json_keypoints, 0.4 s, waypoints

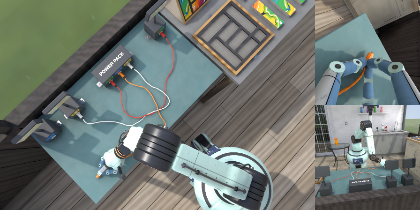R 352 383 848, 0 84 -55, 87 28 42, 2, tips 0 -10 146, 6 3 144, -8 7 146. Base. Camera 292 104 1914, 10 -10 -99, -69 -73 0
{"arm": {"points": [352.3, 282.6, 913.7, 342.4, 380.0, 843.4, 361.5, 386.1, 852.6], "thumb": [0.0, -9.8, 145.7], "index": [6.0, 3.3, 144.1], "middle": [-8.0, 6.6, 146.1]}, "base": [0.0, 0.0, 0.000]}

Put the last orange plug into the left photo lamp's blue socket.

{"arm": {"points": [361.4, 306.8, 957.8, 381.2, 394.5, 877.7, 399.7, 395.0, 885.4], "thumb": [0.0, -7.0, 144.7], "index": [5.1, 2.4, 143.1], "middle": [-2.3, 1.1, 142.0]}, "base": [0.0, -0.1, 0.000]}
